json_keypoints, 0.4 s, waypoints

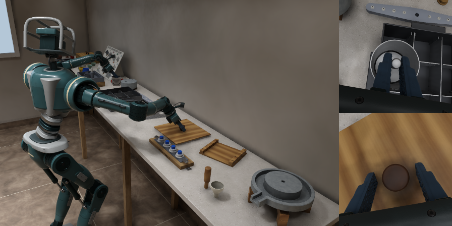R 524 -521 35, 48 -35 -81, -59 -81 0, 58. L 636 196 188, 55 -25 -80, -41 -91 0, 13. Base. Camera -745 -1392 777, 73 56 -39, 62 -78 4
{"right": {"points": [466.5, -479.0, 131.6, 546.9, -489.5, 34.8, 500.6, -552.8, 35.0]}, "left": {"points": [570.5, 225.9, 283.7, 629.4, 180.9, 187.9, 643.0, 210.9, 187.7]}, "base": [0.0, 0.0, 0.000]}

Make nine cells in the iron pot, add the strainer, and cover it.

{"right": {"points": [465.3, -479.0, 132.0, 535.1, -504.9, 35.8, 512.7, -536.1, 35.7]}, "left": {"points": [569.9, 226.1, 284.4, 631.5, 187.0, 188.7, 639.8, 205.2, 188.6]}, "base": [0.1, 0.5, 0.000]}
